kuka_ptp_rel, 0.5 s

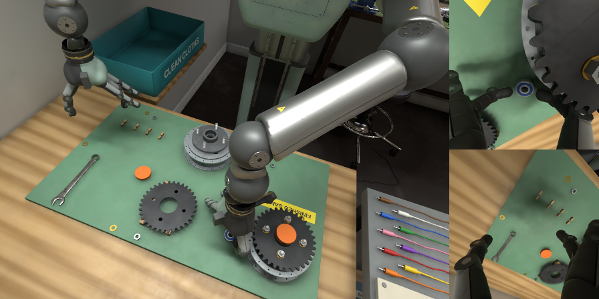R joints 112 65 -122 110 -76 4 2, 467 -390 145, 0 0 -100, -65 76 0, 112, tips 0 -66 145, 23 102 129, 0 64 147, -23 98 133. L joints 88 5 -117 60 -65 11 11, 613 55 25, 0 0 -100, 73 68 0, 35, tips 0 28 129, 23 -103 129, 0 -25 131, -23 -99 132. Torso joints 762. Base. Camera 869 65 626, -64 -15 -76, -34 94 10

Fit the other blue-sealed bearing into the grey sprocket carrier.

R: GRIP(80.4)
R: SET_thumb({thumb_x 0.0, thumb_y 8.2, thumb_z -0.6})
R: SET_middle({middle_x 0.0, middle_y -17.0, middle_z -1.0})
L: PTP_REL {A1 -0.45, A2 -0.19, A3 -0.23, A4 -0.60, A5 0.35, A6 -0.02, A7 -0.27}
L: GRIP(20.8)
L: SET_thumb({thumb_x 0.0, thumb_y -2.6, thumb_z 0.3})
L: SET_middle({middle_x 0.0, middle_y 6.6, middle_z 0.0})
